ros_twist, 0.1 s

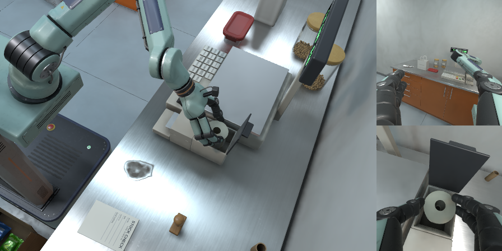R 171 -808 131, 6 -64 -76, -97 -20 10, 62, tips 0 -43 177, 15 37 177, -15 45 178. L 411 114 423, 31 -95 -9, -93 -32 18, 152, tips 0 92 177, 15 -91 178, -15 -91 178. Camera -334 -889 948, 49 17 -85, 45 -89 8

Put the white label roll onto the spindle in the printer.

right_twist: {linear: {x: 0.000, y: 0.000, z: 0.000}, angular: {x: 0.00, y: 0.00, z: 0.00}}
right_gripper: {position: 0.062}
right_thumb: {thumb_x: 0.000, thumb_y: -0.021, thumb_z: -0.001}
right_index: {index_x: 0.000, index_y: 0.000, index_z: 0.000}
right_middle: {middle_x: 0.000, middle_y: 0.030, middle_z: 0.000}
left_twist: {linear: {x: 0.000, y: 0.000, z: 0.000}, angular: {x: 0.00, y: 0.00, z: 0.00}}
left_gripper: {position: 0.152}
left_thumb: {thumb_x: 0.000, thumb_y: 0.000, thumb_z: 0.000}
left_index: {index_x: 0.000, index_y: 0.000, index_z: 0.000}
left_middle: {middle_x: 0.000, middle_y: 0.000, middle_z: 0.000}
